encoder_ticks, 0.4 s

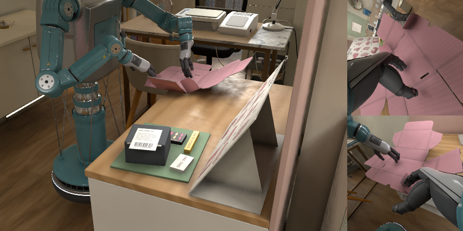R joints 17 37 -22 138 49 -77 64, 367 -88 875, -25 65 -71, 96 9 -26, 71, tips 15 4 124, 21 90 125, 4 89 125. L joints 57 31 -55 104 54 -69 -30, 525 79 842, 32 13 -94, -17 98 8, 70, tips 15 -4 124, 21 -89 125, 4 -90 125. Torso joints 250. Base. Camera 1072 -1476 1486, -33 82 -47, 93 38 1
2238,2470,1792,3621,2610,1169,2782,71,15,4,124,21,90,125,4,89,125,2700,2395,1425,3231,2665,1262,1706,70,15,-4,124,21,-89,125,4,-90,125,250,0,0,2048

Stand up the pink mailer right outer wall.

2355,2409,1609,3624,2378,1068,2714,70,15,4,124,21,89,126,4,89,125,2701,2384,1409,3209,2648,1252,1706,74,15,-4,124,24,-97,125,4,-90,125,249,0,0,2048
